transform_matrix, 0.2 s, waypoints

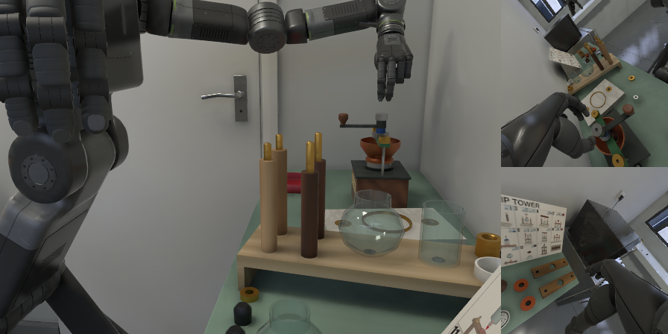R 288 -501 348, 0 0 -100, 50 -87 0, 96, tips 15 -12 123, 21 106 124, 4 106 125, -13 107 122, -28 104 102. L 590 279 271, 0 0 -100, 3 100 0, 37, tips 15 -21 124, 24 -73 125, 6 -73 125, -10 -40 66, -22 -39 60. Base. Camera 440 -759 377, -15 95 -26, 99 15 -3
right matrix: 0.865 0.501 -0.003 0.288 0.501 -0.865 0.003 -0.501 -0.001 -0.004 -1.000 0.348; gripper: 0.096; thumb: 0.015 -0.012 0.123; index: 0.021 0.106 0.124; middle: 0.004 0.106 0.125; ring: -0.013 0.107 0.122; little: -0.028 0.104 0.102
left matrix: -0.999 0.035 -0.003 0.590 0.035 0.999 -0.001 0.279 0.003 -0.001 -1.000 0.271; gripper: 0.037; thumb: 0.015 -0.021 0.124; index: 0.024 -0.073 0.125; middle: 0.006 -0.073 0.125; ring: -0.010 -0.040 0.066; little: -0.022 -0.039 0.060
base: 0.000 0.000 0.000

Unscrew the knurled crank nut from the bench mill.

left matrix: -0.999 0.034 -0.003 0.589 0.034 0.999 -0.001 0.280 0.003 -0.001 -1.000 0.260; gripper: 0.038; thumb: 0.015 -0.020 0.124; little: -0.021 -0.039 0.059
